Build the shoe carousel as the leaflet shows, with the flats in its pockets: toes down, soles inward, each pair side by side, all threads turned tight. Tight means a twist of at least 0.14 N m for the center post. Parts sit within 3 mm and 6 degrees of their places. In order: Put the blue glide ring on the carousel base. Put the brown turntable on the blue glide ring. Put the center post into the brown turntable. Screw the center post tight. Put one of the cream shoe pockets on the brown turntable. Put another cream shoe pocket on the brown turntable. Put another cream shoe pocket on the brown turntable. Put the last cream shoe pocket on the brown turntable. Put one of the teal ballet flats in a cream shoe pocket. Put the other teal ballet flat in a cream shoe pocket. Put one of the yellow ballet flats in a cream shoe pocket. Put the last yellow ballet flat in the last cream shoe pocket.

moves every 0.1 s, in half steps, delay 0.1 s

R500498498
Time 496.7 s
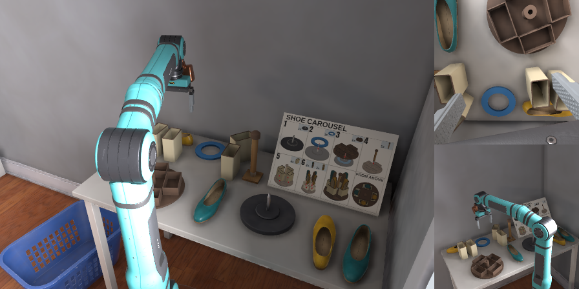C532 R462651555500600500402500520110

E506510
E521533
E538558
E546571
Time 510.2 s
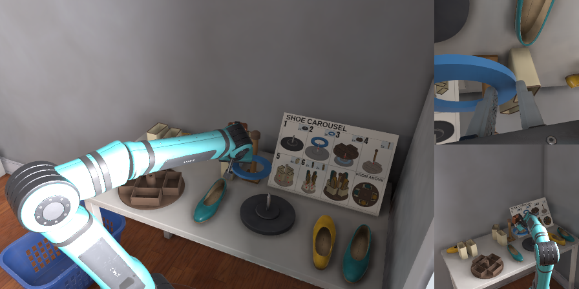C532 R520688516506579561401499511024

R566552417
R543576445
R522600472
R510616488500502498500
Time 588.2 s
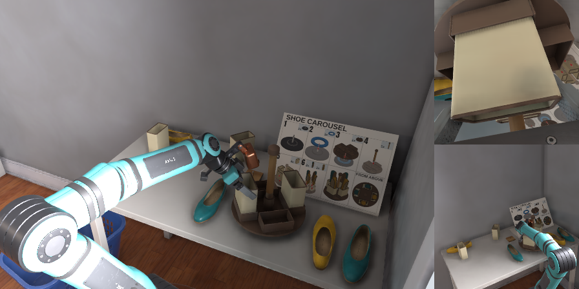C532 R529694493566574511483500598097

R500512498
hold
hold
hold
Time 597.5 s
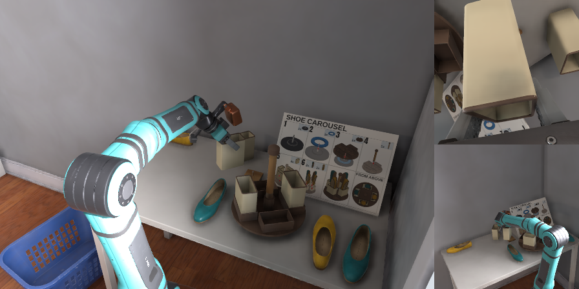C532 R520681540562574525462500593053

R624488395499528497500
R605502408499522498500
R585518427499518498500
R554534453
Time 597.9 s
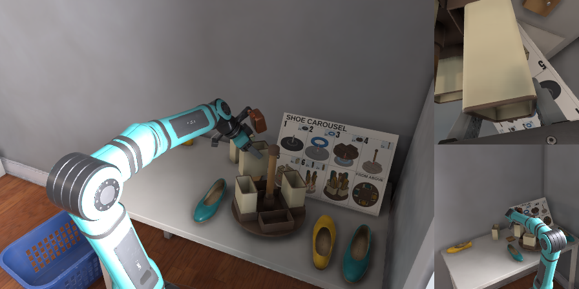C532 R540679523565574515478500598053

R528540475500506500500
R508532491
hold
hold
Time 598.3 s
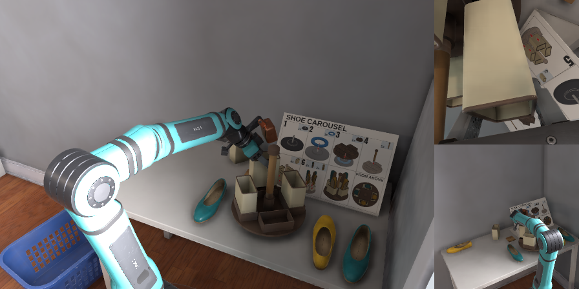C532 R547685517566574511483500598053

hold
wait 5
R498500498
R498504498
R498510498
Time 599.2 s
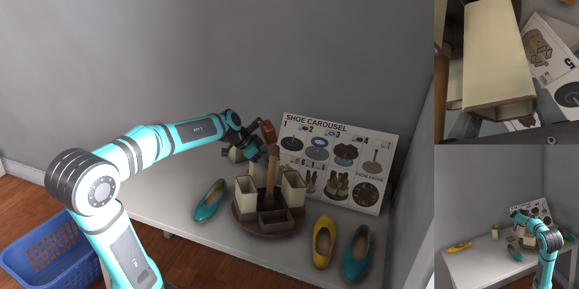C532 R547686517566574511483500598053

R498512500
R498512500
R498512500
R498512498
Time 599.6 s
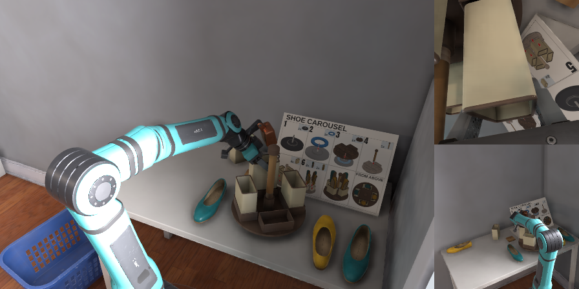C532 R546688517566574511483500598053

R498512498
R498512498
R498512498
R500512498
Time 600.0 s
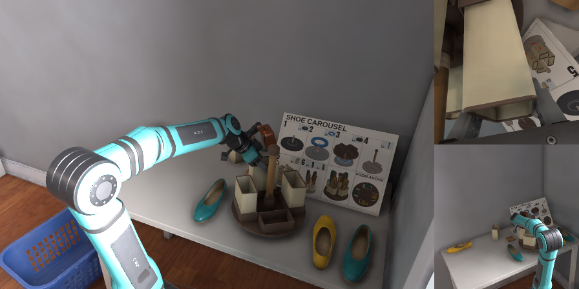C532 R546691517566574511483500598053

R500512498
R500512498500502500500
R498512498
R498512500
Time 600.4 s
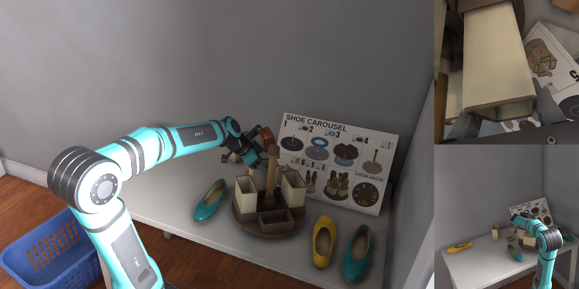C532 R547693517566574511483500599053

R498512498
R498512498
R498512498
R498510498
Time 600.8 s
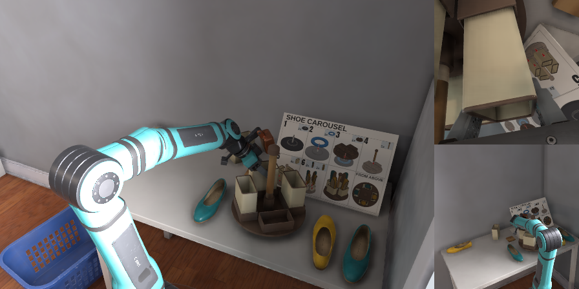C532 R546696517566574511483501599053

hold
hold
hold
hold
R500498500500500500515
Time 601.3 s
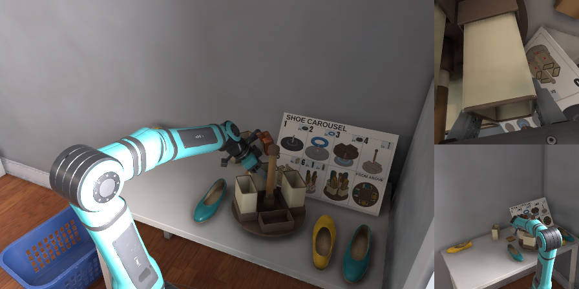C532 R546697517566574511483501599053

hold
hold
hold
hold
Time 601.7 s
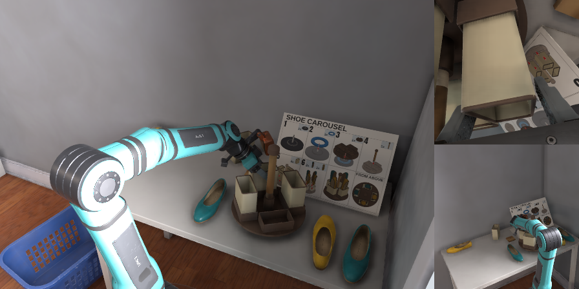C532 R546697517566574511483501599068

hold
R494474497502500500509
R490446496
R484414497
R479396503500498500500
R475396528500494500500
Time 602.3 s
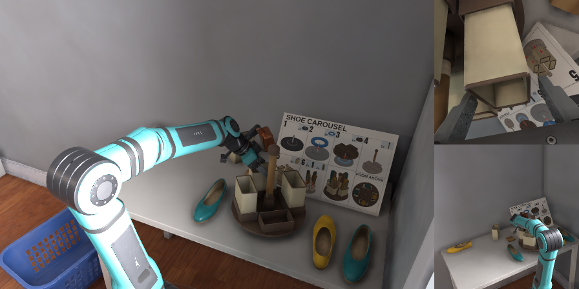C532 R545691517566574511483500599077

R473410560500492502500
R469440604500488502500
R468468634499484504500
R462496653499480504500
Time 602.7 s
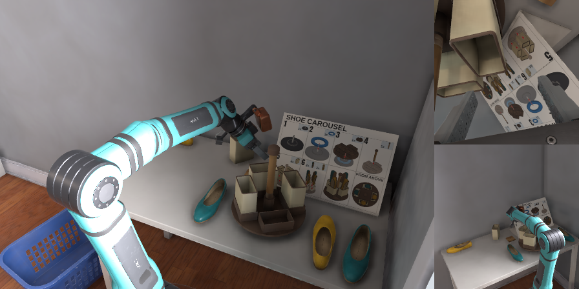C532 R541676525565575514480500598077

R461516661499480504500
R459526663499478504500
R459530663501478504500
R458532661500478506500
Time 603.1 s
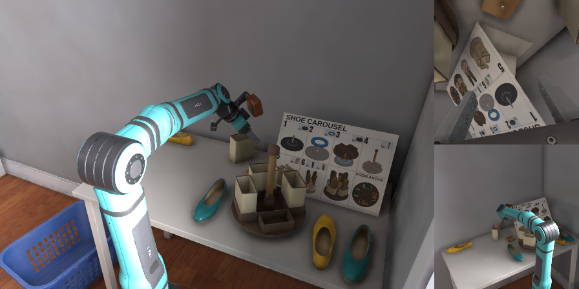C532 R535677551562576519469501595077

R460536658501480504500
R467544639500484504500
R473550615501486503500
R480552572
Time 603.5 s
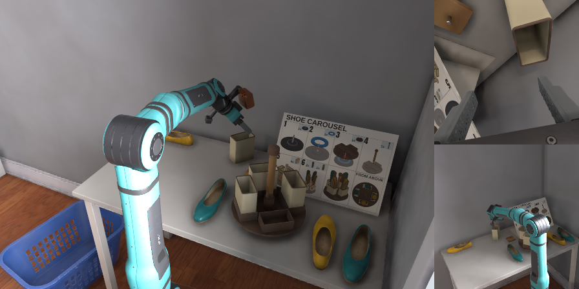C532 R529682577557578525459501591077

R489550537
R495534511
R499518502
hold
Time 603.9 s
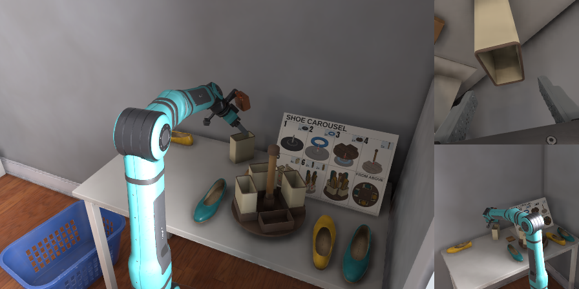C532 R526691587556578528455500590077

hold
hold
R499498497
R503508499
R508524502
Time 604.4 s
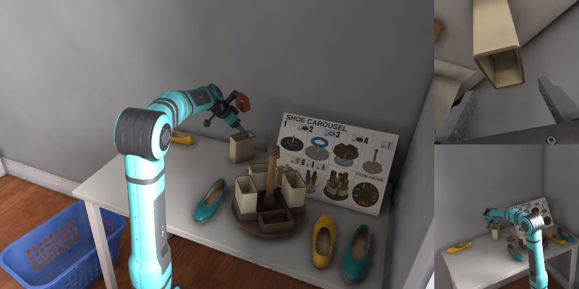C532 R526692587556578528455500589077

R515546505499500502500
R520566510
R520568510
R517560506
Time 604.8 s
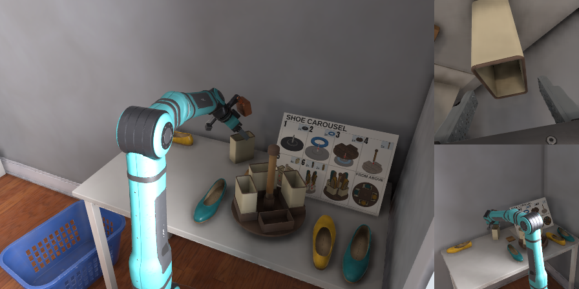C532 R528698588555579528455500589077

R512540504
hold
hold
hold
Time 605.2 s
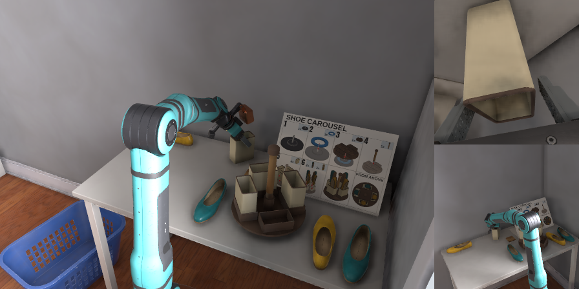C532 R531707589555579528455500589077

hold
R501498498500500500464
hold
hold
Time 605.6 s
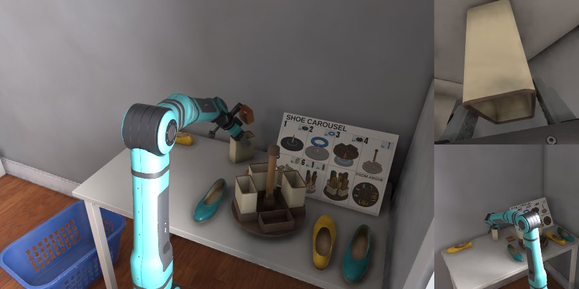C532 R531707589555579528455500589055

R498498499
hold
R498498499
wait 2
R499474497
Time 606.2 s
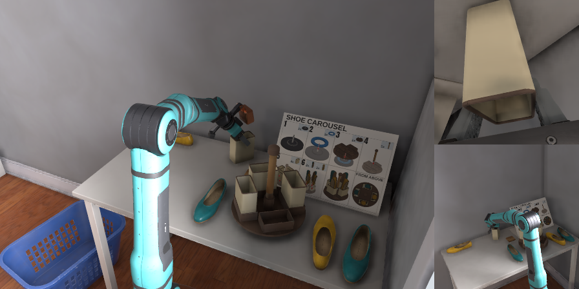C532 R531707589555579527455500589053

R497446496
R494406490500502500500
R485378481
R470366458500506500500
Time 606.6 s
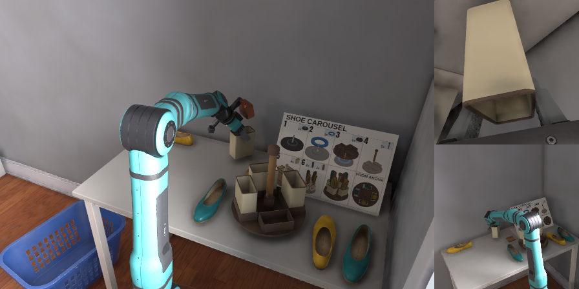C532 R531698588555579527456500590053

R455370433501506498500
R443388401501508498500
R438412378500508500500
R443436360500508500500
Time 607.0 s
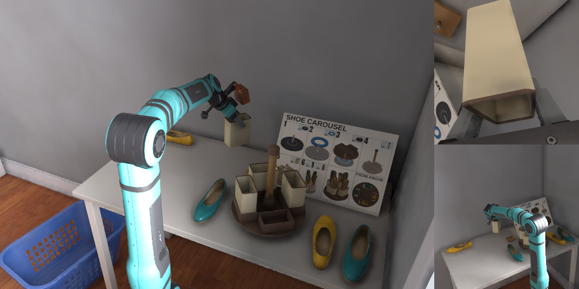C532 R523678577556579526459500591053

R454452348500508500500
R469460341500508500500
R480462335499510502500
R492462335497510501500
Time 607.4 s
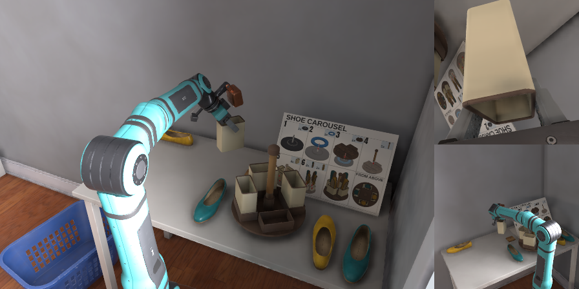C532 R516669553557578524463499593053

R502462335497510501500
R513460336498510499500
R521460335500510500500
R528460336500510500500
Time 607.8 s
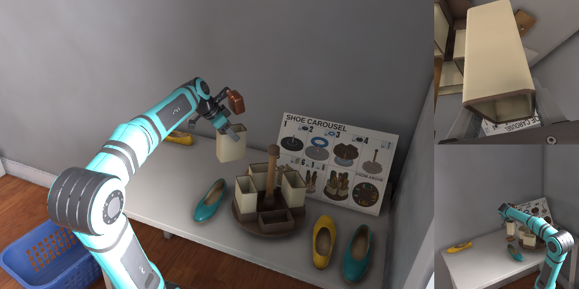C532 R517663526558579520468500595053

R533464338500510500500
R539468345498510499500
R544472348499510498500
R549480362499510498500
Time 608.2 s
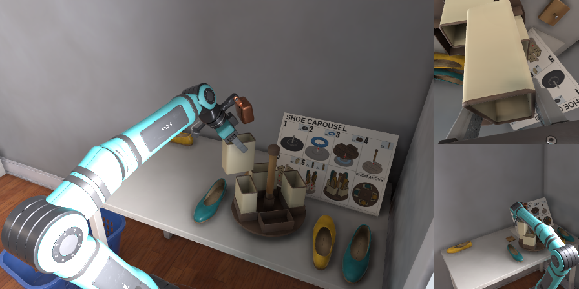C532 R522658500559579517472499596053

R553488376
R560498392498508499500
R573518407498508500500
R585540422498508500500
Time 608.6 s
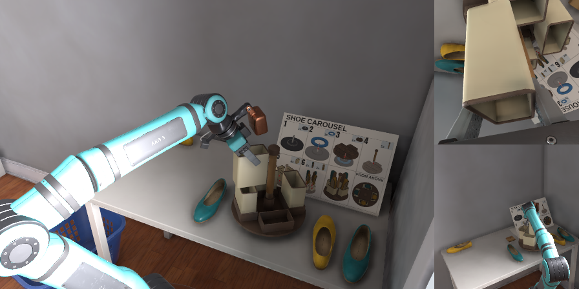C532 R531656480559579515476500597053

R596572451500508500500
R599598479500508498500
R589616505
R570618516498506498500
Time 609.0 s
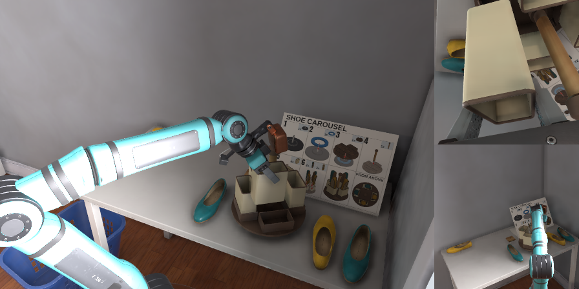C532 R546668473560579512481499598053

R544602517
R522580510
R508548503
R502524500
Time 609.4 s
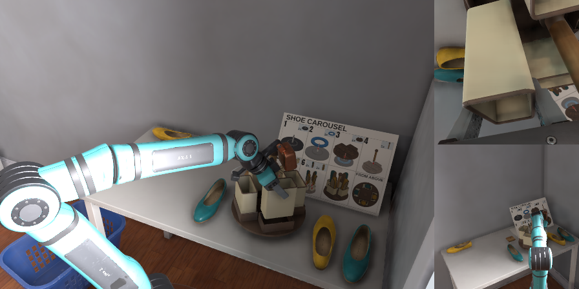C532 R553684475561579511483500598053

hold
hold
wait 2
R500500498
R500504498500500502500
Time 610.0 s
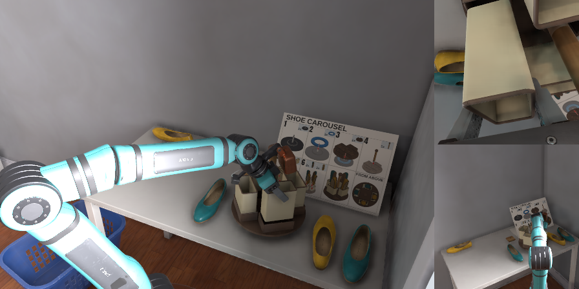C532 R553686475561579511483500598053

R500510498
R500512500
R500512500
R498512498
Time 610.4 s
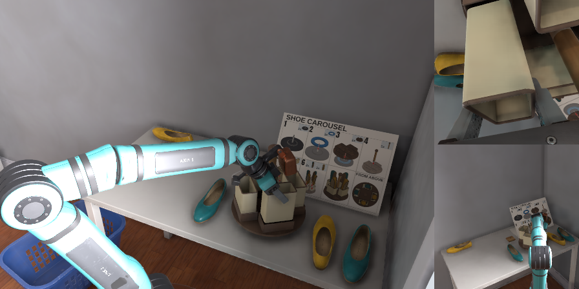C532 R553688476560579510483500598053

R498512498
R498512498
R500512498
R500512498
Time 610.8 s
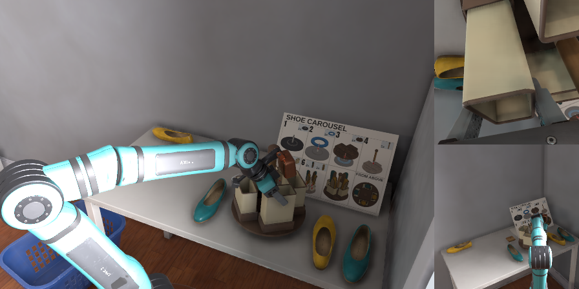C532 R553690475560579510483500598053

R500514498
R498514500
R498514500
R498512498
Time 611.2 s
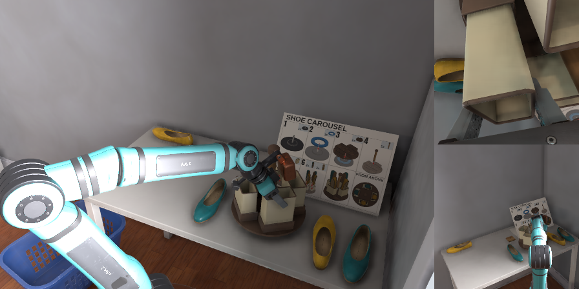C532 R553693476560579510483500598053

R500512498
R500512498
R500512500
R500512498
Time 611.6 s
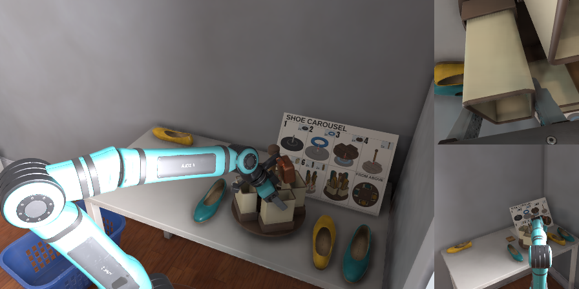C532 R553695475560579510483500598053

R498510498
R498506498
hold
hold
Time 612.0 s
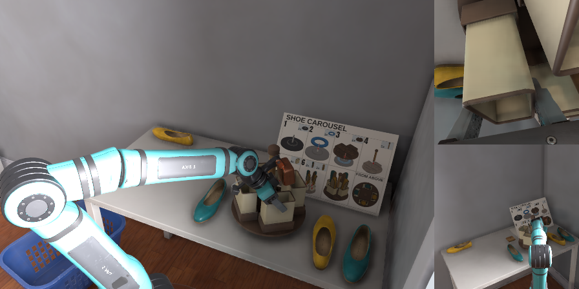C532 R553697475560579510483500598053

R500500498502500500515
hold
hold
R500498498500500500500
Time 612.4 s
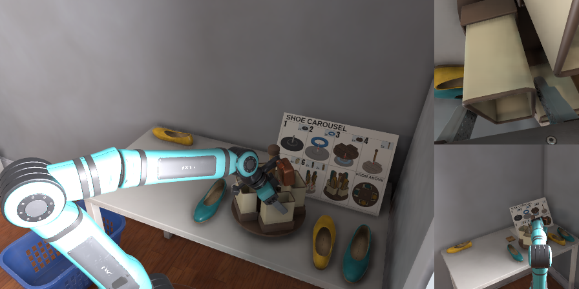C532 R553697475560579511483500598068

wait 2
R496474499500500500507
R490448498
R487416496500504500500
R486398487500508500500
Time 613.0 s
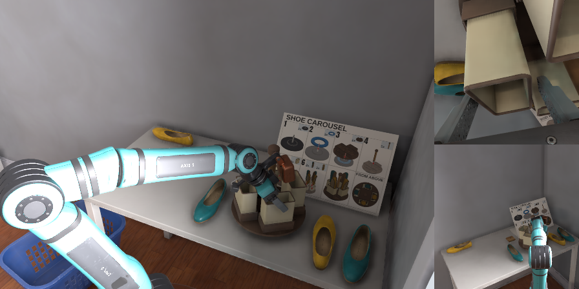C532 R552693475560579511483500598075

R500398465500524498500
R520410438500540498500
R554438410501562496500
R583466395498578496500
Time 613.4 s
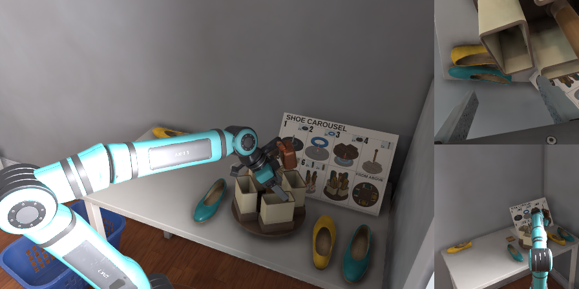C532 R553677469562579502497499600075

R608496404498590494500
R619518424495594495500
R622532451494596493500
R619542473493596494500
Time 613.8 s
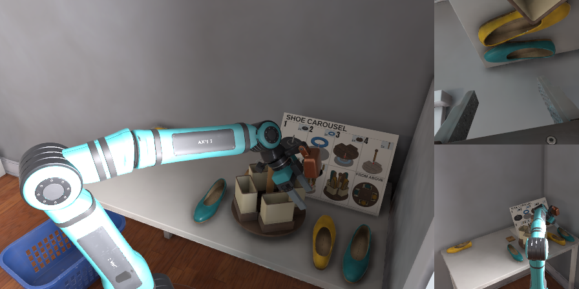C532 R569676455557577472544499590075

R614544489492596493500
R608546502493594495500
R602546510493592496500
R597546517492590497500
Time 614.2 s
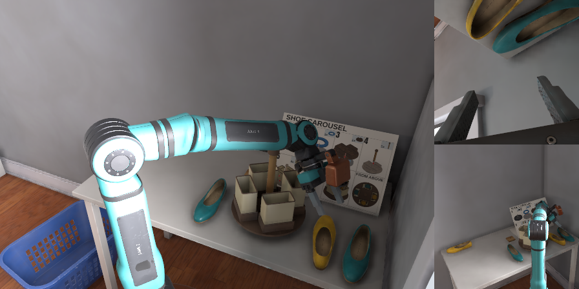C532 R588683453536575445584500554075

R596546526492590498500
R595548532492588499500
R596552535492586500500
R596558540494584501500
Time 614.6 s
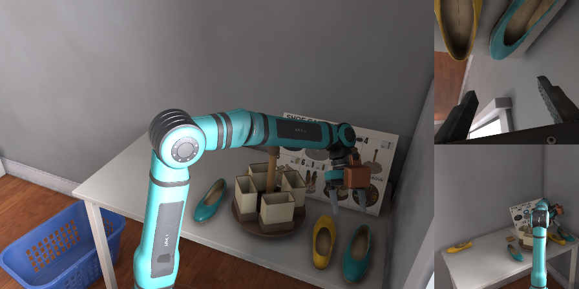C532 R604690458505572431600500506075

R592568542494580502500
R583578541494572503500
R563578530497556503500
R536570517498534501500
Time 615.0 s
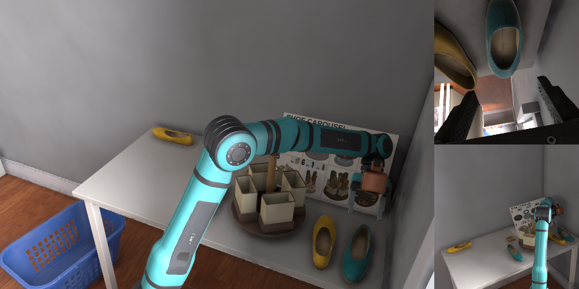C532 R619702465473570434593500463075

R513548505500518500500
R500524500500506500500
hold
hold
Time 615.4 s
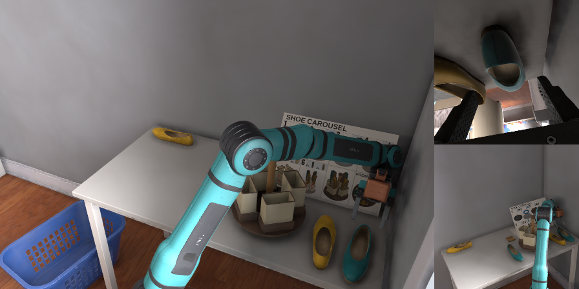C532 R622710466466569437588500452075

hold
R494516494
R491536487
R486558478500502500500
R483568473
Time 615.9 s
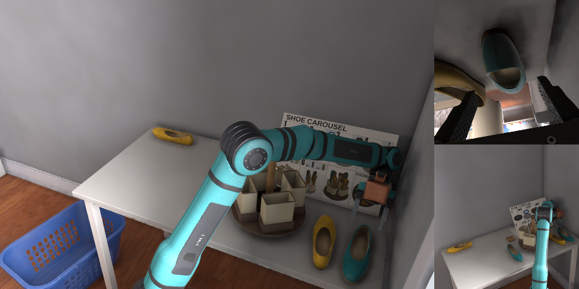C532 R622713466466569437588500453075

R482564476
R485550481
R491528487
hold
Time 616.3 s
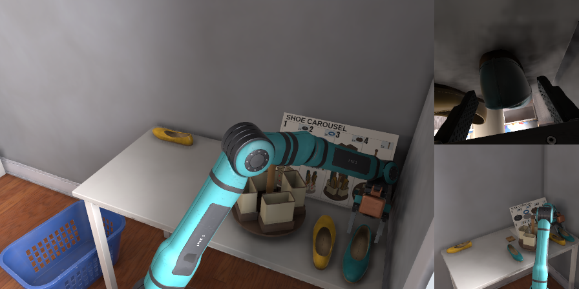C532 R620723462465569437588500452075

R498502496
hold
hold
R497496499500500500497
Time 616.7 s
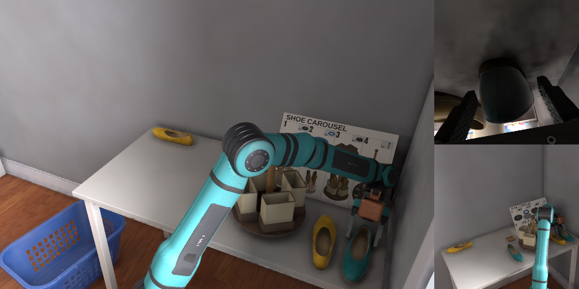C532 R619725461465569437588500452075

R497496499500500500496
hold
R499498498500500500497
hold
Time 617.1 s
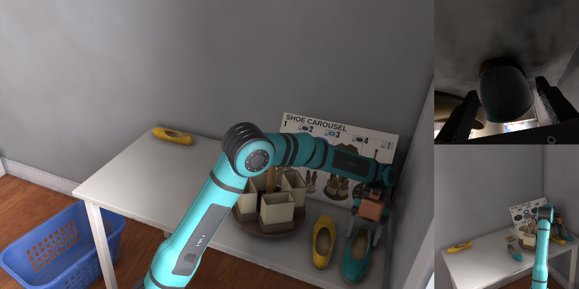C532 R619725461465569437588500452068

R499498498500500500497
hold
R497496499502500499497
hold
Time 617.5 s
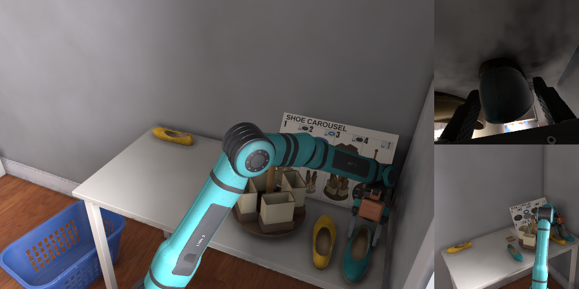C532 R619725461465569437588500452062

R497496499500500500497
hold
R499498498499500498497
hold
